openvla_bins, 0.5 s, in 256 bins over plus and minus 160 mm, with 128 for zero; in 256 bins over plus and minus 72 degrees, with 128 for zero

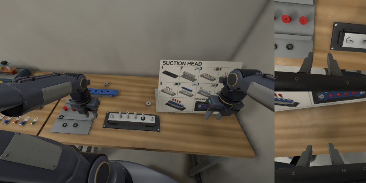R 337 113 560, 0 67 74, 100 5 -4, 40. L -226 117 619, 1 67 74, 100 5 -6, 33. Base. Camera 632, 0 -67 -74

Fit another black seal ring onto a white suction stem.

128 128 128 128 128 128 92 53 153 149 128 128 128 76 128 128 128
